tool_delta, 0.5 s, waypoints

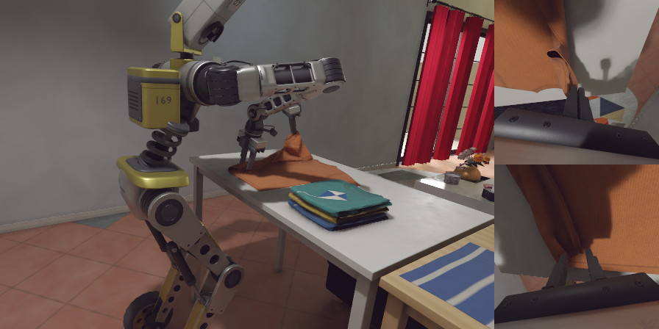R 17 326 1149, -14 97 20, 61 25 -75, 33. L 226 228 1419, 25 95 17, -23 -11 97, 2. Base. Camera 1130, 2 28 96, 100 -6 0

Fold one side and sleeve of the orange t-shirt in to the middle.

R504501524480498494497 L500500500500500500498 B500500500
